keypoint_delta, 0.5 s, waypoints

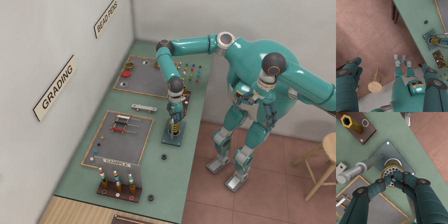R 50 1103 923, 0 100 0, 64 0 -77, 3, tips 0 -10 144, 12 10 146, -12 10 146. L 335 777 679, 0 100 0, -65 0 76, 126, tips 0 75 145, 12 -74 147, -12 -74 147. Base. Camera 1222, 1 75 66, 100 -2 0

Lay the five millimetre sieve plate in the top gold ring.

R499514501503499496498499503t500504498i500497499m500496499 L500500500
